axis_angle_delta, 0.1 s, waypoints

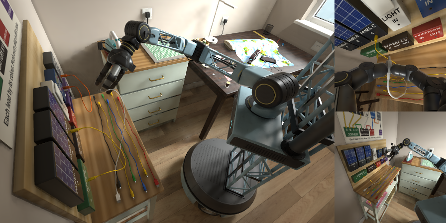R 721 314 1059, 12 82 -56, 58 -51 -63, 4, tips 0 -16 159, 30 123 158, 0 10 161, -30 110 169. Base. Camera 335 702 1519, 18 -64 -75, -92 -37 10

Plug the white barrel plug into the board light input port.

position: 2.6 3.9 -2.9; rotation: 0.70 -0.35 0.62 1.8; gripper: 0.1; thumb: 0.0 0.8 -0.5; index: 0.0 0.2 -0.2; middle: 0.0 -1.2 -0.7; ring: 0.0 0.4 -0.3
base: 0.0 0.0 0.0
